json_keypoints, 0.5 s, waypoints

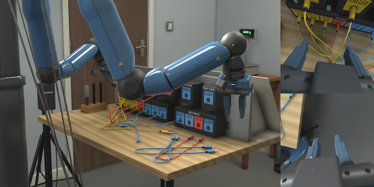R 464 -458 212, 23 12 -97, 48 -88 0, 34. L 538 377 192, 56 6 -83, 11 -99 0, 82. Base. Camera -463 -1266 500, 56 81 -19, 82 -57 0
{"right": {"points": [436.4, -472.9, 327.8, 450.8, -434.7, 211.7, 476.4, -482.1, 211.9]}, "left": {"points": [470.6, 369.3, 291.2, 543.2, 325.8, 192.1, 532.4, 427.2, 192.1]}, "base": [0.0, 0.0, 0.000]}

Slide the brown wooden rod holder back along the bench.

{"right": {"points": [436.3, -472.8, 327.7, 450.8, -434.8, 211.6, 476.4, -482.2, 211.8]}, "left": {"points": [371.1, 538.4, 256.2, 462.5, 500.5, 171.1, 447.7, 601.5, 171.6]}}
